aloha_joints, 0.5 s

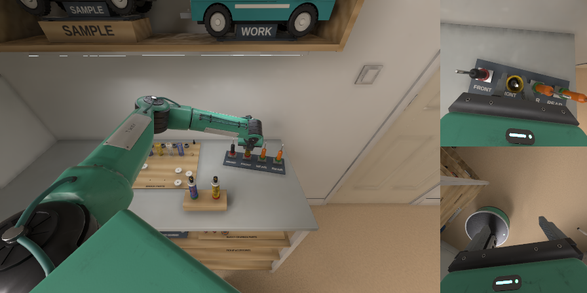R joints 11 78 -16 125 -102 93 -142, 414 -429 145, 0 0 -100, 0 -100 0, 110. L joints 85 35 -105 84 57 -66 -95, 748 242 92, 46 19 -87, 39 -92 0, 28. Torso joints 662. Base. Head 31 41. Camera 128 42 660, 64 38 -66, 51 -86 0
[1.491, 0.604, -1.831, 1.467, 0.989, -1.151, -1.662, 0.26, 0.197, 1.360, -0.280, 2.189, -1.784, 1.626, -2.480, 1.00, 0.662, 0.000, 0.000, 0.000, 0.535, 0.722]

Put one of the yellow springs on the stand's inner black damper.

[1.489, 0.600, -1.831, 1.463, 0.988, -1.156, -1.655, 0.38, 0.198, 1.360, -0.280, 2.189, -1.784, 1.626, -2.480, 1.00, 0.662, 0.000, 0.000, 0.000, 0.532, 0.723]
